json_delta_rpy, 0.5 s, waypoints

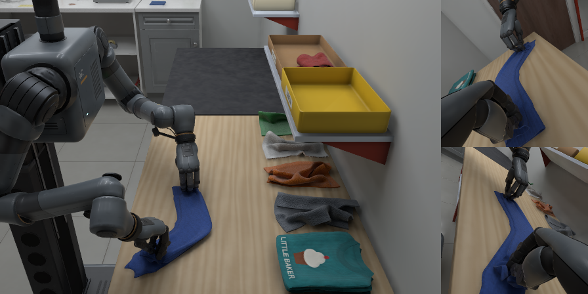R 311 -312 25, 2 2 -100, 67 75 3, 0, tips 15 50 119, 24 52 124, 6 56 125, -13 48 121. L 382 -33 24, 0 -3 -100, -23 97 -3, 0, tips 17 -50 118, 24 -54 124, 6 -56 124, -13 -50 121. Base. Camera 477 -1061 782, 1 86 -51, 100 -1 0

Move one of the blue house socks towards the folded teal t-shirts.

{"right": {"position": {"x": -4.0, "y": 0.1, "z": -4.0}, "rotation": {"roll": 0.4, "pitch": -0.3, "yaw": 0.0}, "thumb": {"thumb_x": 6.1, "thumb_y": 23.9, "thumb_z": -14.1}, "index": {"index_x": -2.0, "index_y": -19.7, "index_z": -10.0}, "middle": {"middle_x": 0.0, "middle_y": -11.8, "middle_z": -6.0}, "ring": {"ring_x": -0.1, "ring_y": -0.1, "ring_z": 0.0}}, "left": {"position": {"x": -2.0, "y": 2.0, "z": -2.0}, "rotation": {"roll": -0.2, "pitch": 0.1, "yaw": 0.0}, "thumb": {"thumb_x": 5.1, "thumb_y": -19.8, "thumb_z": -11.4}, "index": {"index_x": -2.0, "index_y": 19.0, "index_z": -9.2}, "middle": {"middle_x": 0.0, "middle_y": 11.0, "middle_z": -5.4}, "ring": {"ring_x": -0.3, "ring_y": -0.8, "ring_z": 0.0}}}
